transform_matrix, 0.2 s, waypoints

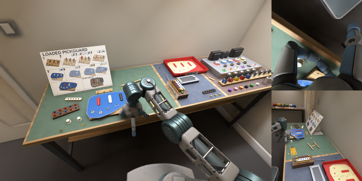R 447 159 -13, 17 0 -98, -3 100 0, 7, tips 0 -13 127, 118 0 143, 0 13 127, -121 0 141. Base. Head -3 44. Camera 22 159 618, 72 -3 -69, -5 -100 0
matrix: -0.984 -0.034 0.173 0.447 -0.034 0.999 0.004 0.159 -0.174 -0.002 -0.985 -0.013; gripper: 0.007; thumb: 0.000 -0.013 0.127; index: 0.118 0.000 0.143; middle: 0.000 0.013 0.127; ring: -0.121 0.000 0.141
base: 0.000 0.000 0.000
head: -0.046 0.767

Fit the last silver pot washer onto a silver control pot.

matrix: -0.984 -0.034 0.174 0.447 -0.034 0.999 0.004 0.159 -0.174 -0.002 -0.985 -0.004; gripper: 0.000; thumb: 0.000 -0.010 0.125; index: 0.118 0.000 0.144; middle: 0.000 0.007 0.123
head: -0.045 0.768
